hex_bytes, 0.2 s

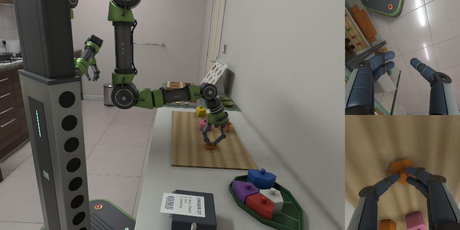R 209 473 954, -10 99 1, -98 -11 14, 14, tips 0 -16 146, 12 15 147, -12 15 147. L -507 341 1513, 9 99 -4, -88 10 46, 31, tips 0 25 145, 12 -24 146, -12 -24 146. Base. Camera 1353, 2 35 94, 100 -6 0

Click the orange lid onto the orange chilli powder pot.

800800800800800800F4C8008298008007D98018007D9800800800800800800800C08800800800800800800800800800800800800
